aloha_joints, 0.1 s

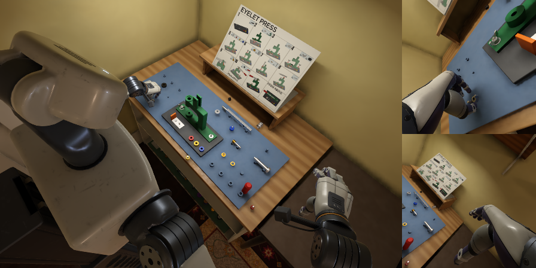R joints -38 69 63 134 86 -61 8, 419 -361 400, 32 12 -94, 88 32 35, 96, tips 15 -12 123, 21 106 124, 4 106 125, -13 107 122, -28 104 102. L joints -17 37 6 113 16 -62 11, 429 434 42, -2 26 -97, -100 -5 0, 15, tips 15 -26 125, 15 -68 125, 6 -44 75, -10 -40 66, -21 -39 60. Torso joints 746. Base. Camera 71 -275 961, 38 36 -86, 74 -67 5
[-0.301, 0.644, 0.113, 1.975, 0.277, -1.076, 0.192, 0.16, 0.015, -0.026, 0.125, 0.015, -0.068, 0.125, 0.006, -0.044, 0.075, -0.010, -0.040, 0.066, -0.021, -0.039, 0.060, -0.659, 1.197, 1.094, 2.343, 1.499, -1.068, 0.142, 1.00, 0.015, -0.012, 0.123, 0.021, 0.106, 0.124, 0.004, 0.106, 0.125, -0.013, 0.107, 0.122, -0.028, 0.104, 0.102, 0.746, 0.000, 0.000, 0.000]

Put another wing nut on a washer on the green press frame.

[-0.302, 0.632, 0.102, 1.933, 0.265, -1.030, 0.184, 0.16, 0.015, -0.025, 0.125, 0.015, -0.068, 0.125, 0.006, -0.044, 0.075, -0.010, -0.040, 0.066, -0.021, -0.039, 0.060, -0.659, 1.196, 1.094, 2.342, 1.499, -1.068, 0.141, 1.00, 0.015, -0.012, 0.123, 0.021, 0.106, 0.124, 0.004, 0.106, 0.125, -0.013, 0.107, 0.122, -0.028, 0.104, 0.102, 0.746, 0.000, 0.000, 0.000]
